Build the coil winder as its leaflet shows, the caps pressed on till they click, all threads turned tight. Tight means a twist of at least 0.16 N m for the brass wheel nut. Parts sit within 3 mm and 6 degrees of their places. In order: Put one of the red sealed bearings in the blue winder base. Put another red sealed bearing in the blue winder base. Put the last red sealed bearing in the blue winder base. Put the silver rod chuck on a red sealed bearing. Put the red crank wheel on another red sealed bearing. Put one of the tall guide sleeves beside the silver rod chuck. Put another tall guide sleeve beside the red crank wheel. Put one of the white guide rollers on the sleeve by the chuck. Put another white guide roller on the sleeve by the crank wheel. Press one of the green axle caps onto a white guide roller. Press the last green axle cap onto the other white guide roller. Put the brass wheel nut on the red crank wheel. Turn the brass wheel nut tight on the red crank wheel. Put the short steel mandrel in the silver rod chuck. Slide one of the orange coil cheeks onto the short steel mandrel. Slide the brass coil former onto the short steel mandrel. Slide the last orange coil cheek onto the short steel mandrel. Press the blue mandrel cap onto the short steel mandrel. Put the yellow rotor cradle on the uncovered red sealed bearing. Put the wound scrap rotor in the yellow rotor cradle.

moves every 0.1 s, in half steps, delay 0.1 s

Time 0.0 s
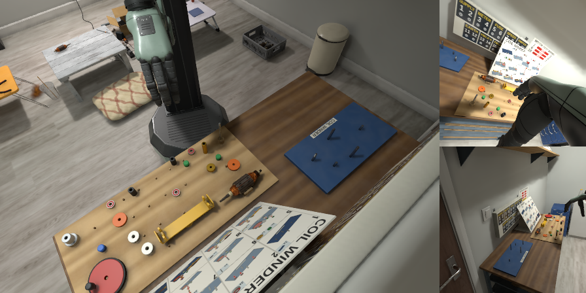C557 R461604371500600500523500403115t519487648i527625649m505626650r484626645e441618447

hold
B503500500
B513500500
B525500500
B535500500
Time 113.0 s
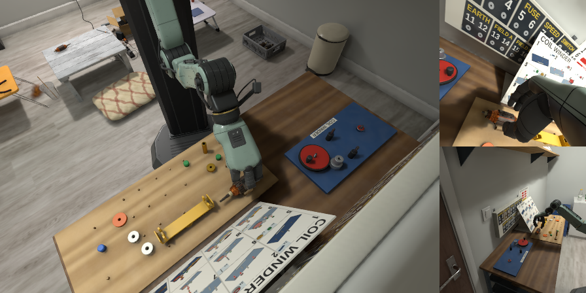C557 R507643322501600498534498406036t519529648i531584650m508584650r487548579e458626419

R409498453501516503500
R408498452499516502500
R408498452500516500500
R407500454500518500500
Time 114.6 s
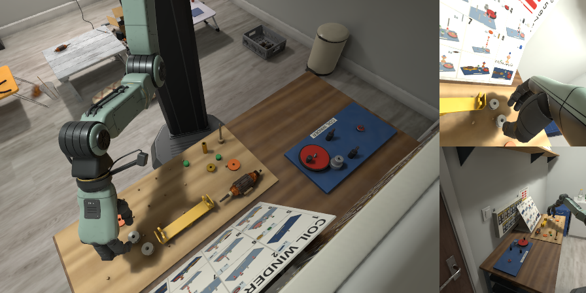C557 R433649285500600501496501400036t519529648i531584650m508584650r487548579e438617396

hold
R502500501
hold
R502514501
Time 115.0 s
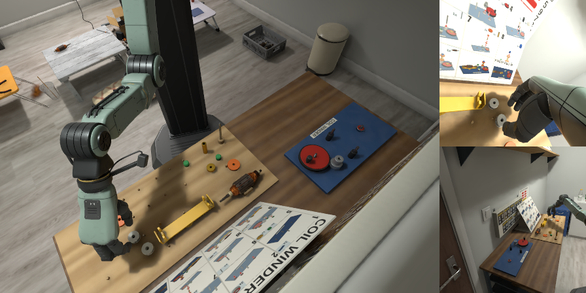C557 R433649285500600500496500400036t519529648i531584650m508584650r487548579e438617397

R503534504
R503540504
R501534503
R501528503
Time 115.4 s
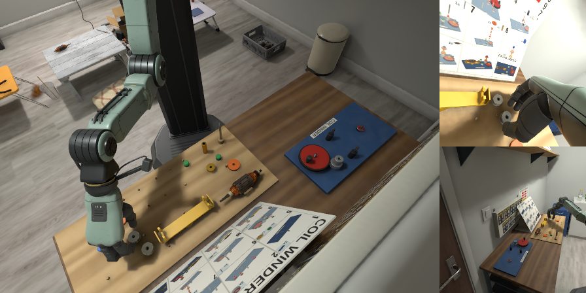C557 R434656285500600500496500400036t519529648i531584650m508584650r487548579e438618399

R501522503
R502512501
hold
hold
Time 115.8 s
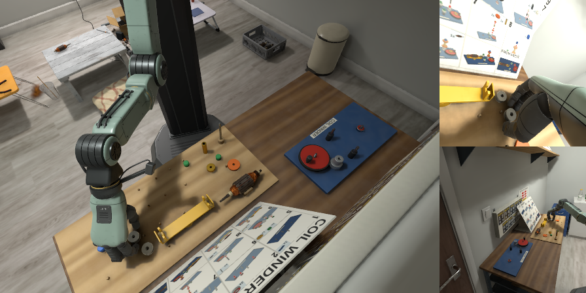C557 R434660286500600500496500400036t519529648i531584650m508584650r487548579e439619400

Rm500499500
Rt500503500i500496500m500495500
Rt500504500
Ri500496500m500495500
Rt500503500i500495500m500495500
Rt500503500m500495500
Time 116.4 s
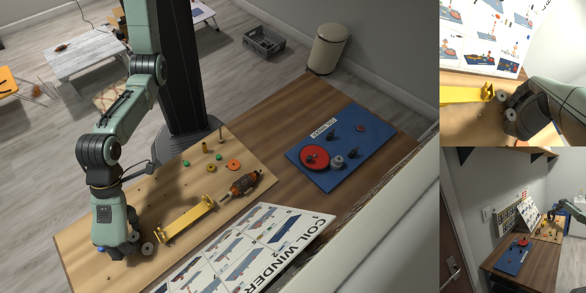C557 R434660286500600500496500400028t520532648i531580650m508579650r487548579e439619400

Rt500503500i500495500m500494500
Rt500498500i500495500m500500499
Ri500498500
Rt500506499m500497499
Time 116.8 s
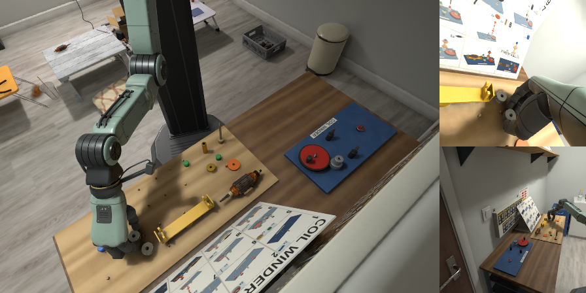C557 R434660286500600500496500400023t520532649i531574650m508575650r487548579e439619400

Rt501512498i499499499m500494499r500500497
Rt501510498m500495499r500500496
Ri499497499m500495498
R500488500t500508498i500496499m500494498r500500497
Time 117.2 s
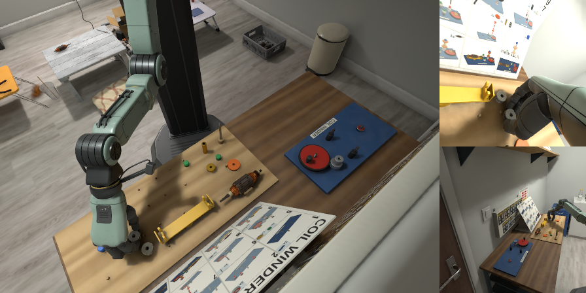C557 R434660286500600500496500400022t520534648i531575650m508575650r487548577e439619400

R502472501r500500497
R514454504t500509498r500500497
R530440512500496500500i499496499r500501497
R557444520500494500500t500510498r500501497
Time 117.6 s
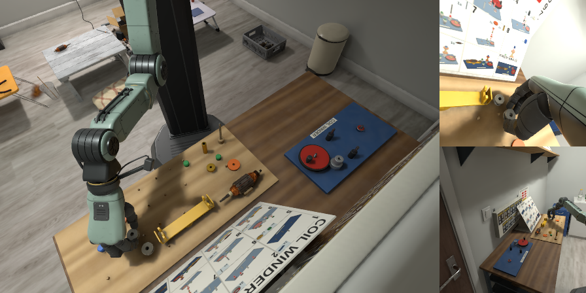C557 R435654286500600500496500400021t520534648i531575650m508574650r487548573e439619399

R581458529500492500500t500512497i499495498m500493497r500501497
R596476536502492501500r500501497
R602488537502492501500
R602496537502490501500r500501498
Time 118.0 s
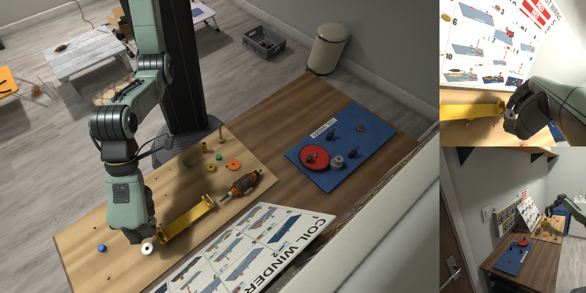C557 R448644291500600499500499400021t520534648i531574650m508574650r487550570e444620402

R600498536501490498500r500502499
R600498536501490498500
R602498537501488498500
R602498537501488498500
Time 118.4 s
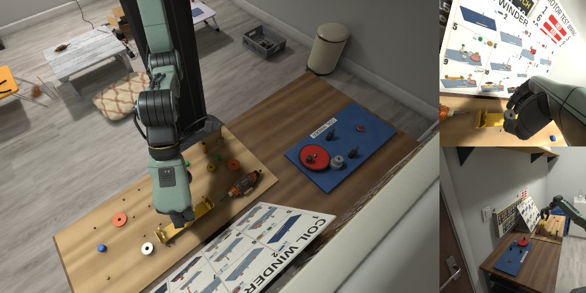C557 R474643300499600499508499400021t520534648i531574649m508574650r487552567e452622407

R599498538503488499500
R599498538502488501500
R600498536500488500500
R600498536501488498500
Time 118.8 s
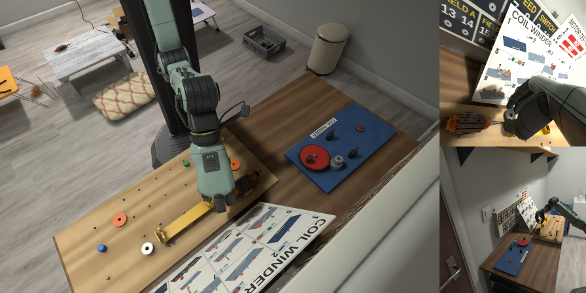C557 R497643309499600500517500402021t520534648i531574649m508574650r487552567e459622410

R600496536501488498500
R600496536501488498500
R600496536501488498500
R599498538501488498500
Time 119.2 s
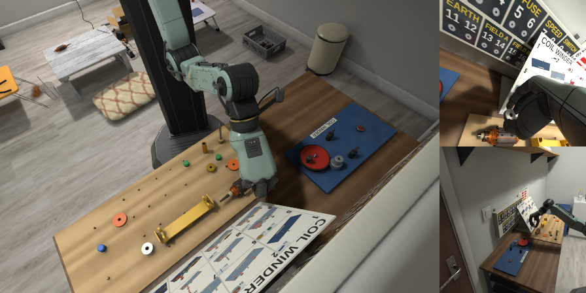C557 R520642317499600500526500404021t520534648i531574649m508574650r487552567e466621411

R599498538500488500500
R600496536498488499500
R600496536499488497500
R599496538501490498500
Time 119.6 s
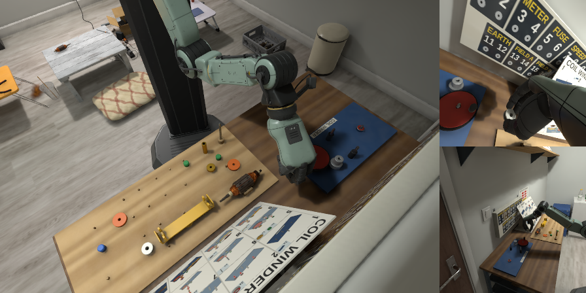C557 R542642325499600499535500406021t520534648i531574649m508574650r487552567e476618411

R599498538501490498500
R600498536501490498500i499496499m499492497
R600496536500490500500
R600496536498492499500
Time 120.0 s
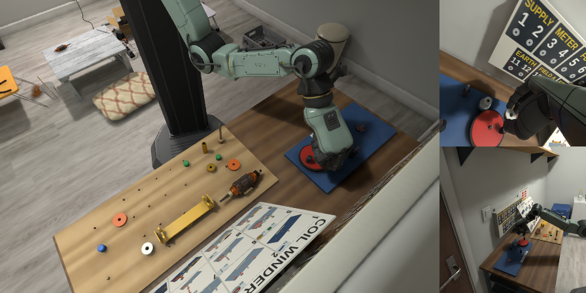C557 R565641334499600500542500409021t520534648i531574649m508574650r487552567e487614411

R597498537499492497500
R584500533501492498500
R566502524
R543506516499498497500
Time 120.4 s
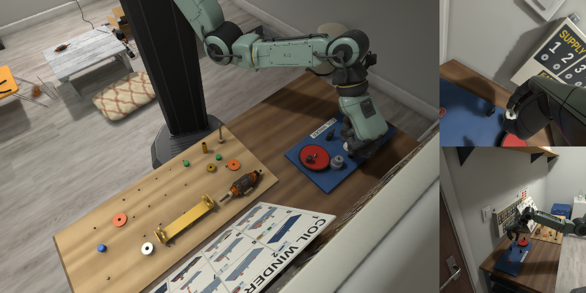C557 R586641341499600500548501412021t520534648i531574649m508574650r487552567e499606411

R524512509
R514510504
hold
hold
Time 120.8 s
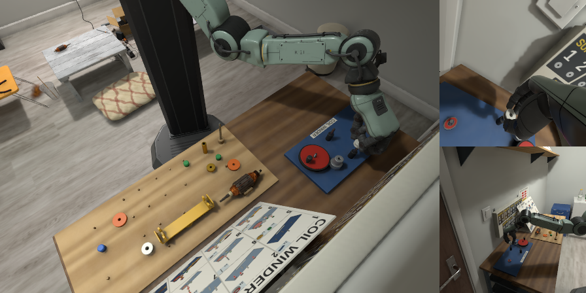C557 R593643344500600500549500413021t520534648i531574649m508574650r487552567e503604412

hold
hold
R498500499
R500504496500498500500
R499508493
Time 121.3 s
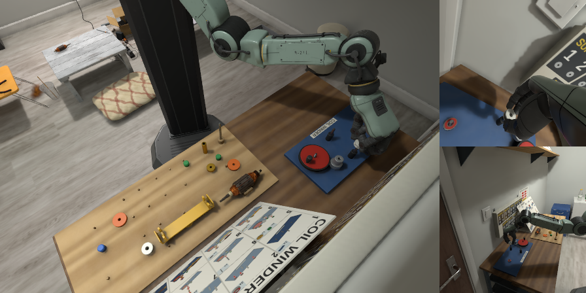C557 R593643344500600500549500413021t520534648i531574649m508574650r487552567e503604412

R500508496
R500510500
R499510502
R499512502
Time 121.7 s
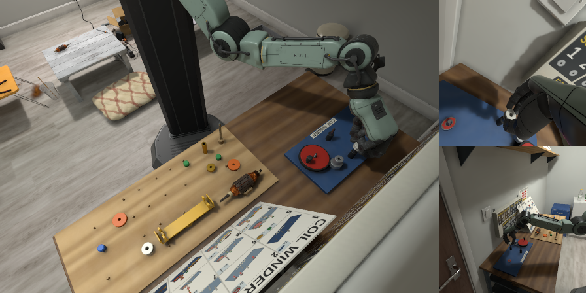C557 R593645343500600500549500413021t520534648i531574649m508574650r487552567e502604411

R500512500
R500510500
R500510500
R500510500
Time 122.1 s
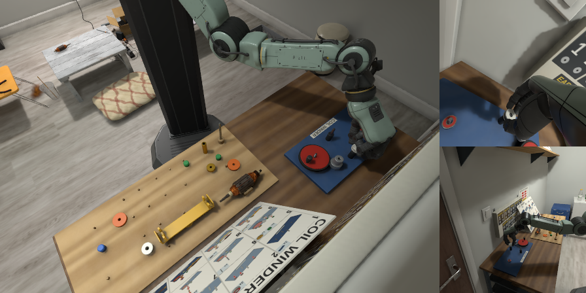C557 R593648343500600500549500413021t520534648i531574649m508574650r487552567e502604412

R500510500
R500510500
R500510500
R500510500
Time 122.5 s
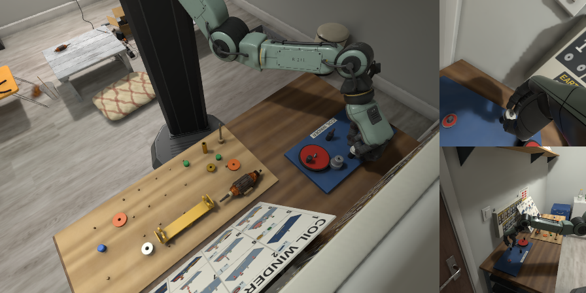C557 R593650343500600500549500413021t520534648i531574649m508574650r487552567e502604412

hold
hold
hold
Rt499508498i500498499m500495497
R498500499t500502500i500499500m500499500
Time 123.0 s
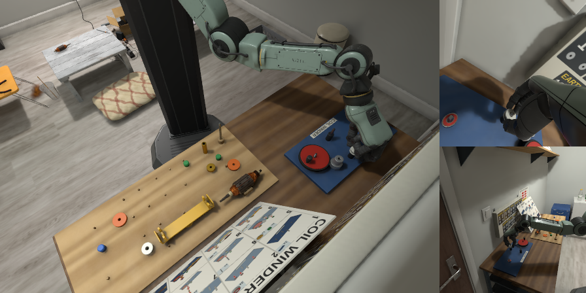C557 R593651343500600500549500413021t520534648i531574649m508574650r487552567e502605412

Rt500499500i500501500m500501500
R500498500
Rt500499500i500501500m500501500
Ri500501500m500501500
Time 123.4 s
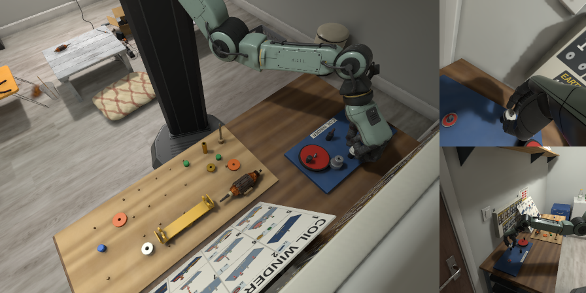C557 R593651343500600500549500413024t520532649i531576650m508575650r487552567e502605412

Rt500497500i500504500m500504500
R500496500t500495500i500506500m500508500r500498504
R500484500t500496500i500506500r500497507
R496472500t500499500r500497508
